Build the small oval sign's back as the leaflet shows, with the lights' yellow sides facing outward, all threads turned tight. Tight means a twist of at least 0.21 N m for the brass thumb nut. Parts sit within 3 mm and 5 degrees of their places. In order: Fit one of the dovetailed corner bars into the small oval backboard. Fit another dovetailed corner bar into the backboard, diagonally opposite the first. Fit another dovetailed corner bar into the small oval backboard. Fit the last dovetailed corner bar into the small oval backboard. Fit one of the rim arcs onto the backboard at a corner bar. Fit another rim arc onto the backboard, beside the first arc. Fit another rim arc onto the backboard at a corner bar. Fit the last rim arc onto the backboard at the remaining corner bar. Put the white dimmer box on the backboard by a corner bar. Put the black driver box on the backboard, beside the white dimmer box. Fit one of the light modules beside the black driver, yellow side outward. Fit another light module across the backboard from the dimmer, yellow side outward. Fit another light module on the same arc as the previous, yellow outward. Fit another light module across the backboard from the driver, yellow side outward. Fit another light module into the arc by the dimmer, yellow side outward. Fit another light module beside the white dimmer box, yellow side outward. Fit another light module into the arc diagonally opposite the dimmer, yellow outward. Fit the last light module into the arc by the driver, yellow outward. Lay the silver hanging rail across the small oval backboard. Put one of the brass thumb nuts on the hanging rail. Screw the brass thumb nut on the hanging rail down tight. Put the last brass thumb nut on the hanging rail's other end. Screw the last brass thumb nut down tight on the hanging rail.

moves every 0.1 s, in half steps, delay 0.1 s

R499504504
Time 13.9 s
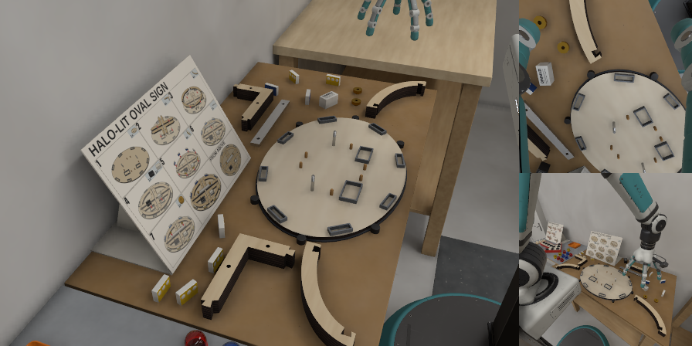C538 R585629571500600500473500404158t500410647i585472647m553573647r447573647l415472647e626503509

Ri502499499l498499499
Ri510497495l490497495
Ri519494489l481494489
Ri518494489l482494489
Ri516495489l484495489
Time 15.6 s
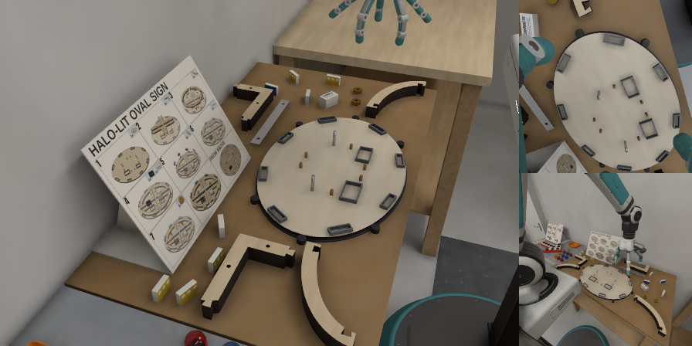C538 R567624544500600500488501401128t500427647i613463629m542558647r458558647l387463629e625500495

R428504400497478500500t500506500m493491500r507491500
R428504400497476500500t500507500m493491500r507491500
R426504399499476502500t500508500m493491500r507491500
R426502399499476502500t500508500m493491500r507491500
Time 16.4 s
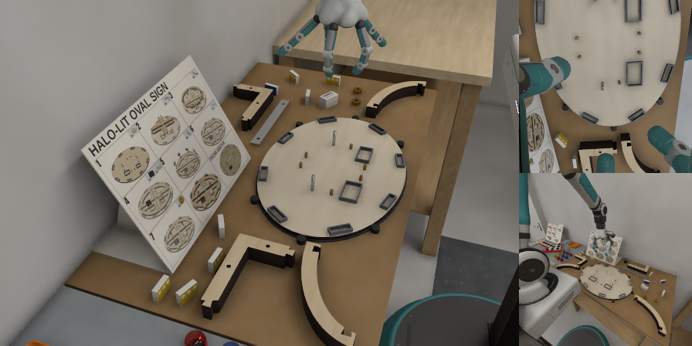C538 R537624500501600501524501403082t500444647i613463629m526537647r474537647l387463629e613502485

R426502399499472502500t500510500m494491500r506491500
R426504399499472502500t500511500m497495500r503495500
R426504399497472500500t500511499m498496499r502496499
R428504400497472500500t500511499
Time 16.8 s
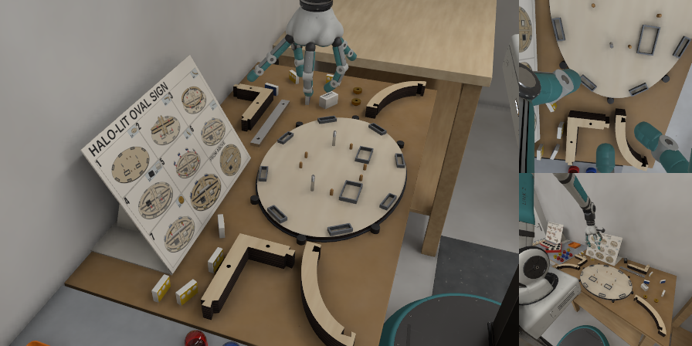C538 R522624477501600501544501410058t500457647i613463629m520528647r480528647l387463629e603506478

R428502400499472502500t500503499m497496499r503496499
R428502400499472502500t500510496i498501502m493491496r507491496l502501502
R428504400497472500500t500501500i500500499m500501500r500501500l500500499
R428504400497472500500t500502501i500500499m502503501l500500499
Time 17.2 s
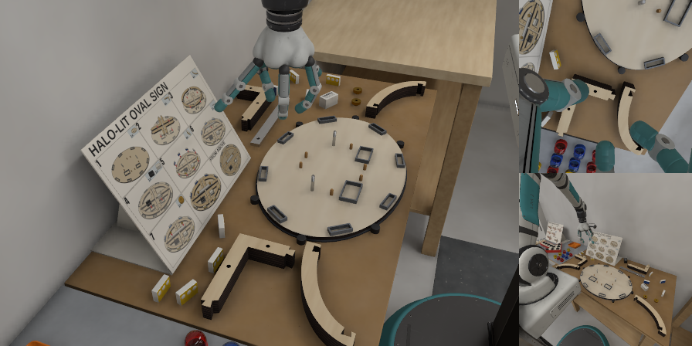C538 R506624455501600501562500421042t500467644i612464630m516522645r484522645l388464630e592514470

R428506400499474502500t500497501i501500499m502503501r498503501l499500499
R429514402499474502500t500507498i498501502m496494498r504494498l502501502
R437544414499474502500t500500501i501500500m501501501r499501501l499500500
R448576431499476502500t500501500m499500500r500500501
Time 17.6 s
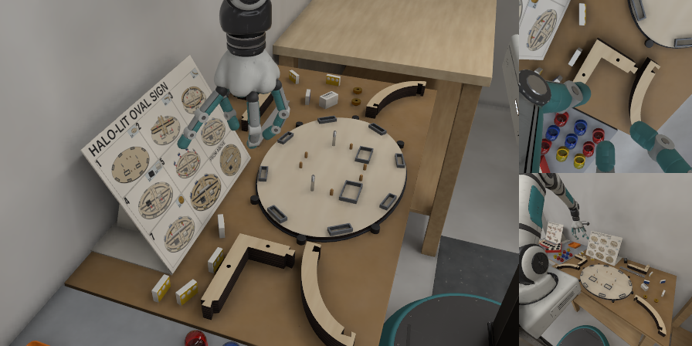C538 R491626432501600501576500435041t500469645i612464630m516522645r484522645l388464630e580527460

R463604452499478502500t500498502m503504502r497504502
R474618466499478502500
R483626480499478502500r499502500
R488628490499480502500m501501500
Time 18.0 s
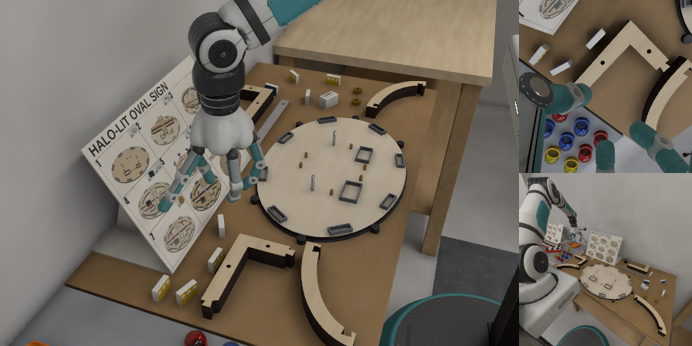C538 R484648421501600501586500449047t500468647i613463629m519525647r481525647l387463629e570545454

R491624495499484502500
R493616499499486502500
R496600502499488502500
R500582503499492502500
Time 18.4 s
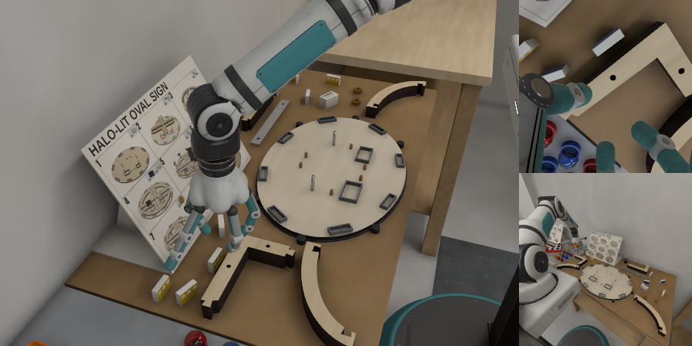C538 R482673419501600501592500460048t500468647i613464629m519526647r481526646l387463629e565561451

R500562503499494502500
R499546504
R499528504
hold
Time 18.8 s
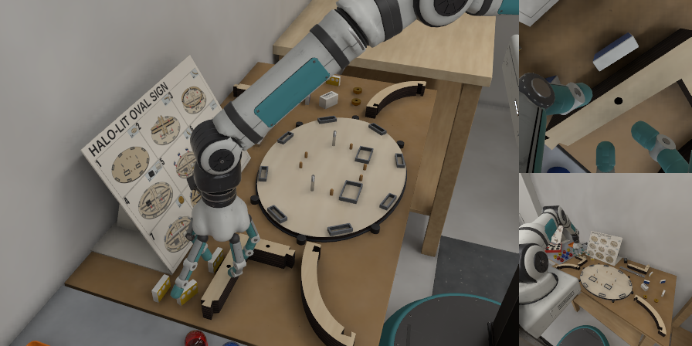C538 R482685419500600500593500464048t500468647i613464629m519526647r481526646l387463629e563568451

hold
hold
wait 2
R499504507
hold
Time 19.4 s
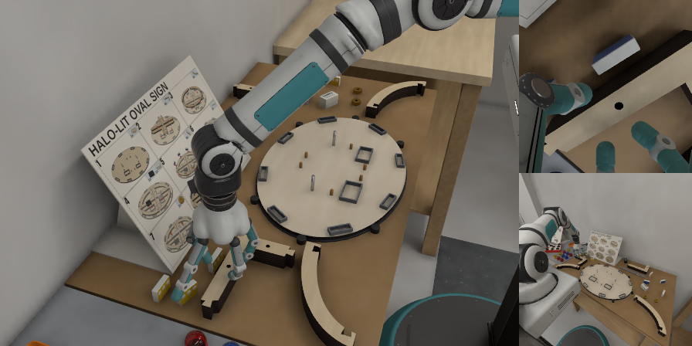C538 R482685419500600500593500464048t500468647i613464629m519526647r481526646l387463629e563567451

hold
hold
R504508498
R507516495
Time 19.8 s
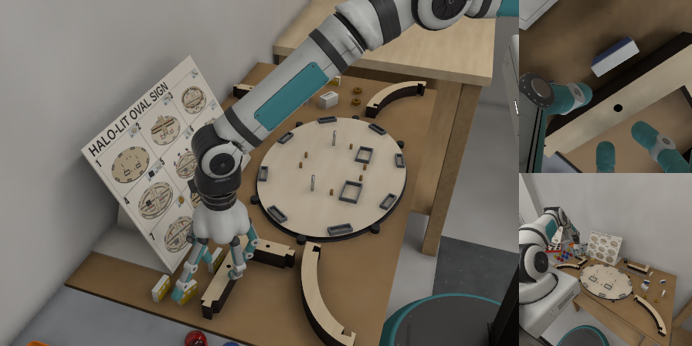C538 R482686420500600500593500464048t500468647i613464629m519526647r481526646l387463629e563568451

R504522498
R502524501
R500520503498498499500
R500514503
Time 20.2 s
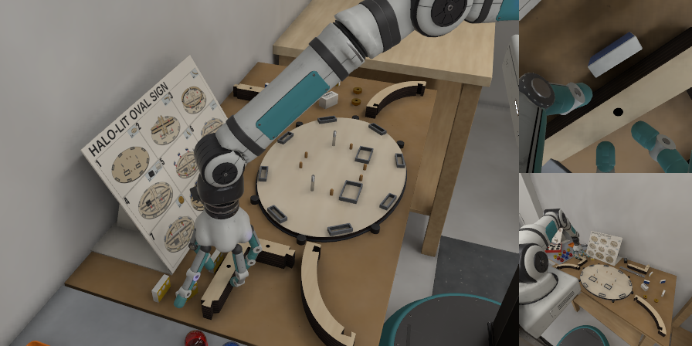C538 R483690419500600500593500464048t500468647i613464629m519526647r481526646l387463629e563571450

R499508504
hold
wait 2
Rt500514500m495494500r505494500
hold
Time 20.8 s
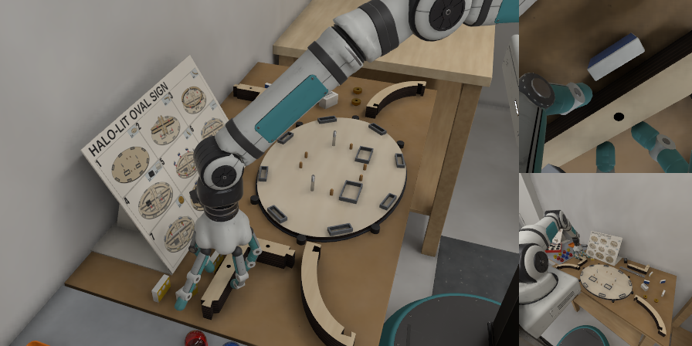C538 R483691419500600500593500464048t500468647i613464629m519526647r481526646l387463629e563571450

hold
Rm498497500
Rt500506498m497495499r502495499
Rt500508497m497493498r503493499
Rt500511495m496491497r503491498
R500504503t500512494m496490496r503490497
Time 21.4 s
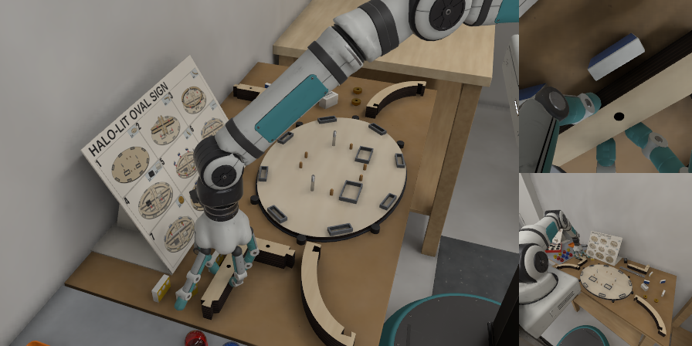C538 R483691419500600500593500464031t500480647i613464629m515521647r486520647l387463629e563571450

Rt500514492m495489494r504490495
Rt500516491r503490495
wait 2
R502482504500506500500
R505460510500514500500
R513440527500526500500
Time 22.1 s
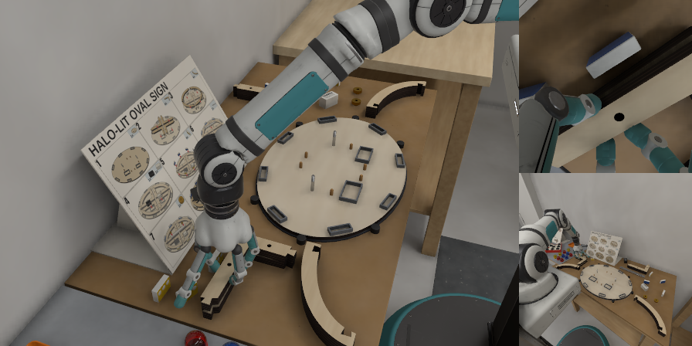C538 R483686419500600500592500460031t500480647i613464629m514521647r485521647l387463629e563567451

R526436552501538498500
R538450575501550498500
R546472590500558500500
R549490596498562499500
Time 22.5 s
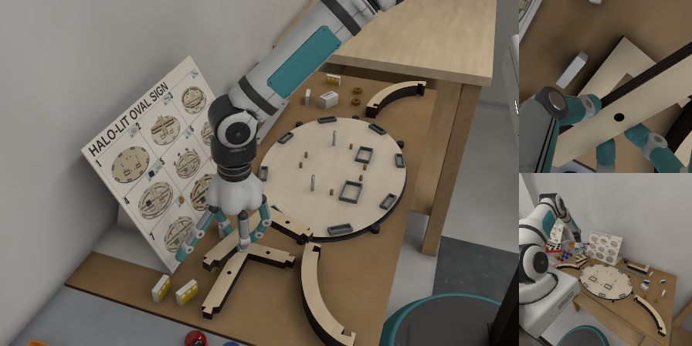C538 R491676434499600500572500431031t500480647i613464629m514521647r485521647l387464629e567548458

R549498593500564497500
R549504590501568498500
R547502589501568498500
R546502587500568497500
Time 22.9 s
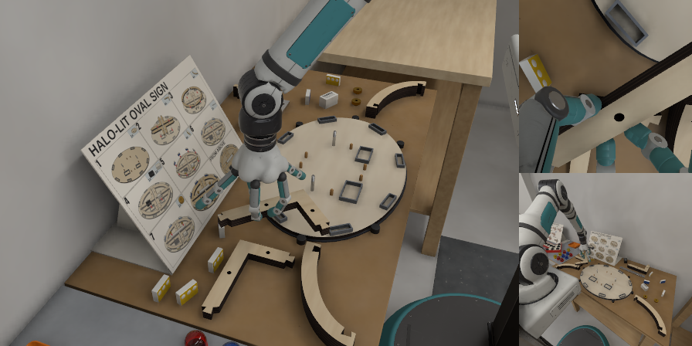C538 R502675453500600500530500405031t500480647i613464629m514521647r485521647l387464629e571538467

R543502585500570497500
R543502582500572500500
R543502582500570500500
R543504582501570498500
